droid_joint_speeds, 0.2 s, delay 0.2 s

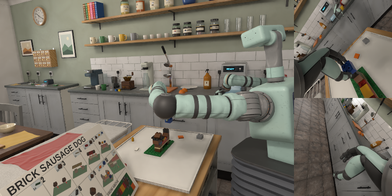R joints 48 77 -30 124 87 -111 113, 488 -323 996, 3 1 -100, 90 -43 2, 40, tips 13 13 104, 20 66 105, 5 66 105. L joints 77 78 -62 106 130 -66 -11, 494 199 1017, 1 -1 -100, -35 94 -1, 26, tips 12 -16 105, 21 -55 106, 5 -56 105. Torso joints 235. Base. Camera -249 1011 1385, 73 -65 -22, -67 -74 -6

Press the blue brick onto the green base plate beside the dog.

[-0.02, -0.02, -0.01, 0.00, -0.03, 0.01, 0.00, 0.50, 0.000, 0.000, 0.000, 0.000, 0.000, 0.000, 0.000, 0.000, 0.000, -0.25, 0.14, 0.02, -0.59, 0.48, -0.31, -0.80, 0.85, 0.005, -0.003, 0.000, -0.003, 0.006, -0.001, 0.000, 0.000, 0.000, 0.009, 0.000, 0.000, 0.00]
